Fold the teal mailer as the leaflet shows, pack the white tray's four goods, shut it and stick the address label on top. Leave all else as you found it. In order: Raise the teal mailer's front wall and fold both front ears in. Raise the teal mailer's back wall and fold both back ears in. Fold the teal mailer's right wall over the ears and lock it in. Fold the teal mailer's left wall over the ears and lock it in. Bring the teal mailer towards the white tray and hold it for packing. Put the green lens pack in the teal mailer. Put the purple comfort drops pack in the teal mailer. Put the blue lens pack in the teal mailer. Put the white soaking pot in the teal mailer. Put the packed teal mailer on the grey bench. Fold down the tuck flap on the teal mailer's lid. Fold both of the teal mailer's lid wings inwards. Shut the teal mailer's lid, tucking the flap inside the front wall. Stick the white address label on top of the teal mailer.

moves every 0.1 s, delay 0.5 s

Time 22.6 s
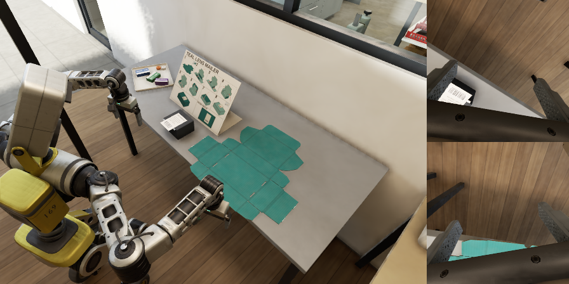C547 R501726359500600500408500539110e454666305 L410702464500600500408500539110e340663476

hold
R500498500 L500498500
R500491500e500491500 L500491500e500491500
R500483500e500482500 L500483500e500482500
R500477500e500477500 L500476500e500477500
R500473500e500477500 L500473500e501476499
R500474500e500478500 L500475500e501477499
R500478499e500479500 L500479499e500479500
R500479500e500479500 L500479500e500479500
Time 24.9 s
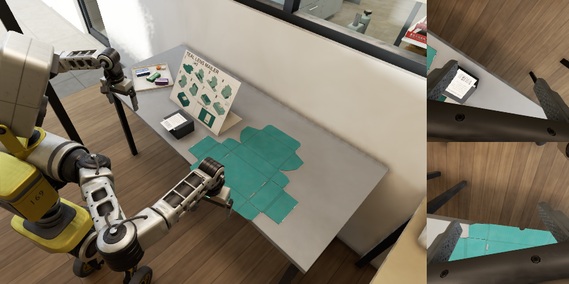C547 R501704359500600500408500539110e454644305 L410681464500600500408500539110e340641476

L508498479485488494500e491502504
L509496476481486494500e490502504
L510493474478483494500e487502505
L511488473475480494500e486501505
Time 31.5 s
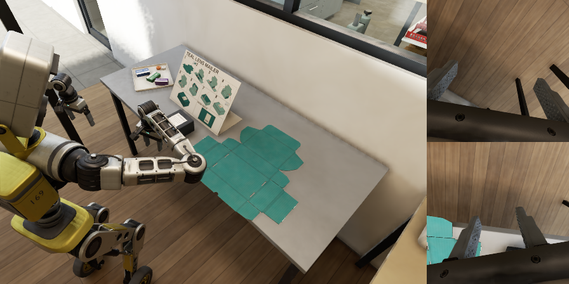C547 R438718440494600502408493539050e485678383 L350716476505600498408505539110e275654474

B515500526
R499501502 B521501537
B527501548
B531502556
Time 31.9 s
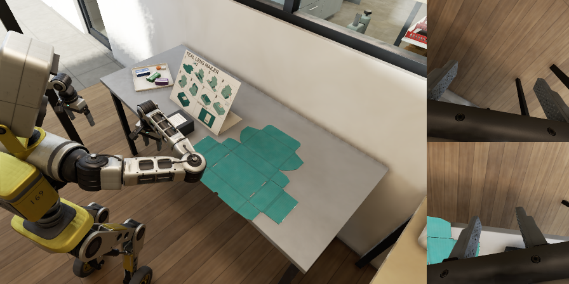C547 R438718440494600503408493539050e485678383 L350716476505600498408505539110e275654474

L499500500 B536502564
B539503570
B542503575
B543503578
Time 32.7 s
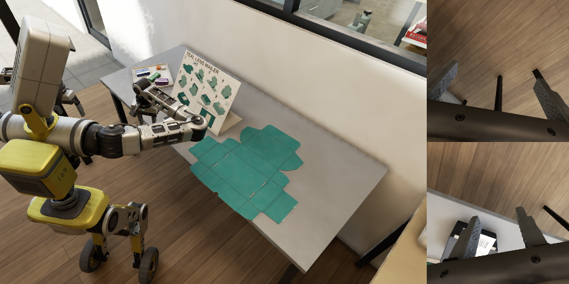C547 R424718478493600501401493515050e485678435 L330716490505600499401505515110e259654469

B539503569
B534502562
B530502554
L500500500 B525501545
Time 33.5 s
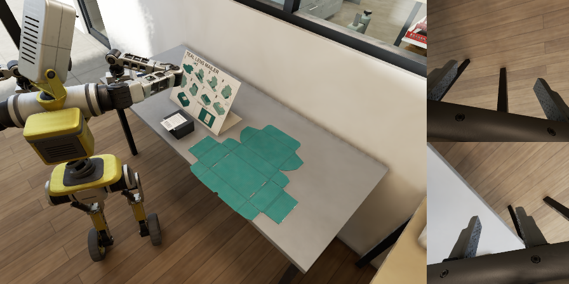C547 R380718532494600497405493470050e453678519 L290716502505600501405505471110e235654452

B493500504
B485500509
B478499515
B471499521
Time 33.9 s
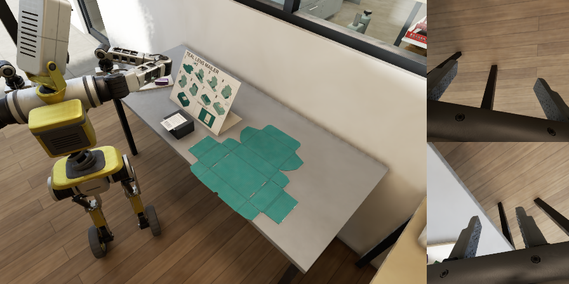C547 R366718541494600497409493460050e440678537 L279716502505600502408505460110e230654446

R500499500 L500500499 B463499526
R499499500 B457499530
B451499533
L500500500 B446498537
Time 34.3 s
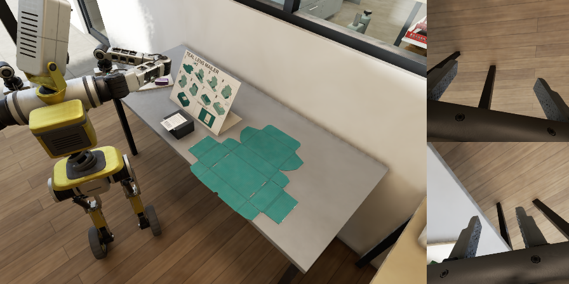C547 R365719539494600497409493458050e439678536 L279716499505600502409505458110e231654442

B440498541
B436497544
B433497546
B431497547
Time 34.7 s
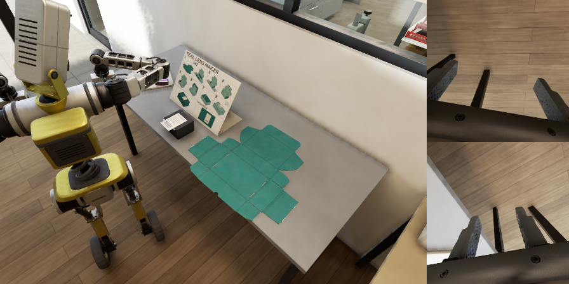C547 R364718526494600496413493452050e439678529 L282716479505600502413505452110e238654419

B429497549
B428497550
B428497550
R500500500 B428497549
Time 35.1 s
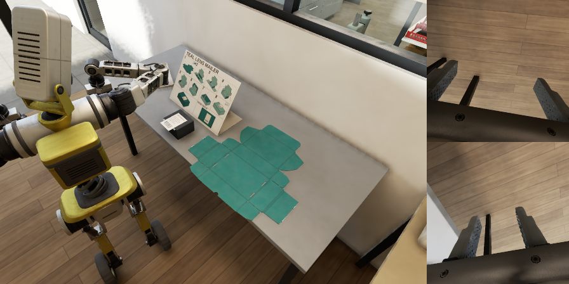C547 R366718504495600496419493442050e439678515 L289716447504600503419505442110e253654382

L500500500 B430497548
B432497546
B435497544
B439497542
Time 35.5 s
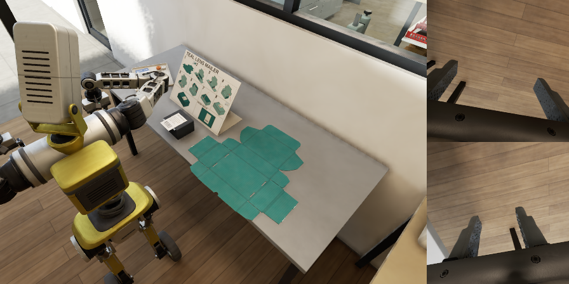C547 R371718477495600495429493430050e441678500 L304716410504600504428505431110e277654341

B444498539
B449498535
B454499531
B461499527
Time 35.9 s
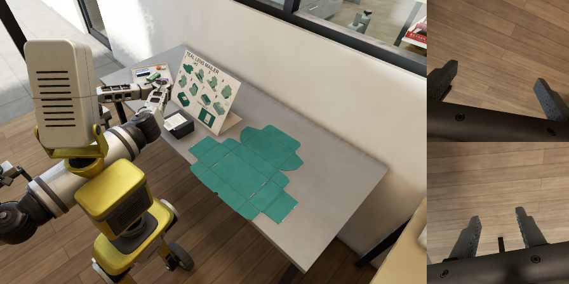C547 R380718452496600494439493421050e446678484 L323716376503600504439505421110e306654303

B468499523
R500501501 B475500518
L499500502 B482500512
B490500506
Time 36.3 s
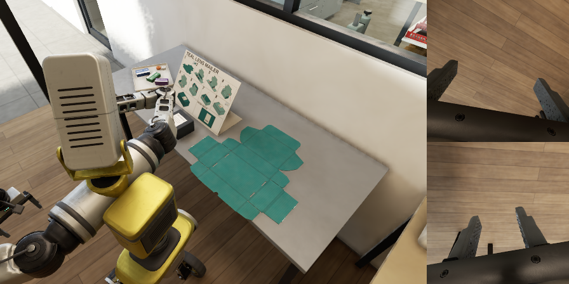C547 R390718433497600494449493414050e452678473 L342716350503600505449505414110e334654276

hold
B500500496
B500500490
B500500483
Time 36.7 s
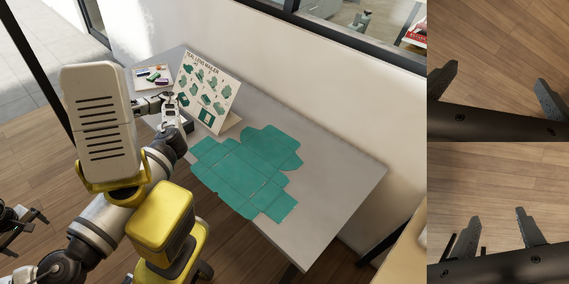C547 R397718422497600494455493411050e456678466 L355716336502600505455505411110e353654262

L501500500 B500500477
B500500472
R501500500 B500500467
B500500461
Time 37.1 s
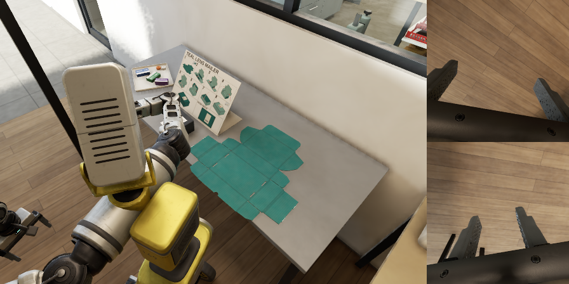C547 R398718420497600494456493411050e458678465 L357716335502600505456505411110e355654260

B500500455
R500500501 L500500501 B500500450
B500500445
B500500440
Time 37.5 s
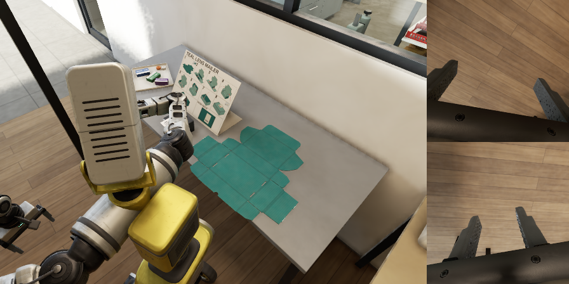C547 R404718424497600494450493414050e466678465 L357716341503600505450505414110e350654267

B500500436
B500500432
B500500429
R501500500500501500500 B501500426
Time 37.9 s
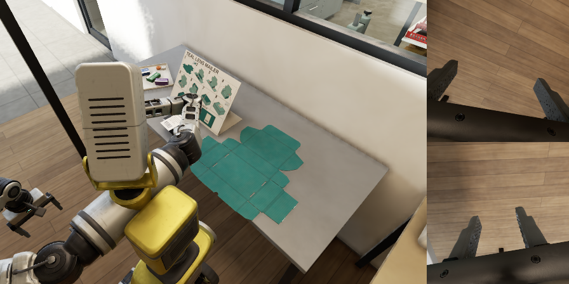C547 R416718430496600494439493421050e482678462 L358716354503600504439505421110e342654282

B501500423
R500500500 B500500420
B500500417
B500500416
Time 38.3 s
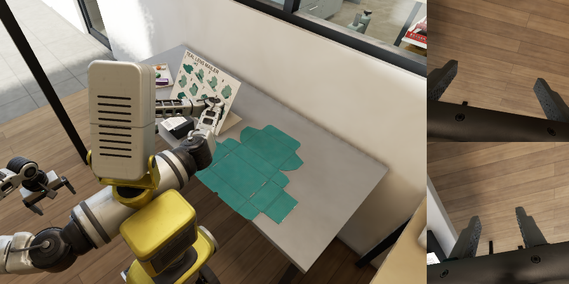C547 R434718437495600495425493434050e505678455 L363716373504600503425505434110e333654305

B501500415
B501500414
B500500413
B500500413
